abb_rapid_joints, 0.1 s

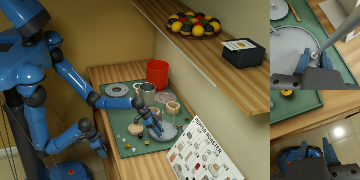R joints 5 -9 143 2 -111 -9, 399 -238 21, 38 0 -92, 7 -100 3, 38. L joints -29 43 68 -3 -70 4, 725 -124 65, 59 -27 -76, -41 -91 0, 28. Torso joints 596. Base. Camera 528 -1327 1156, 3 84 -55, 100 -3 1
T_ROB_R: MoveAbsJ [5.3,-9.3,142.8,1.9,-111.1,-8.9], vmax, fine, tool0;
T_ROB_R: g_MoveTo 37.5;
T_ROB_L: MoveAbsJ [-28.6,42.9,67.6,-2.8,-70.4,4.2], vmax, fine, tool0;
T_ROB_L: g_MoveTo 27.9;
Set_torso [596.0];
Set_base [0.0,0.0,0.0];

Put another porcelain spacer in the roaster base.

T_ROB_L: MoveAbsJ [-28.8,41.6,73.4,-2.7,-75.0,3.9], vmax, fine, tool0;
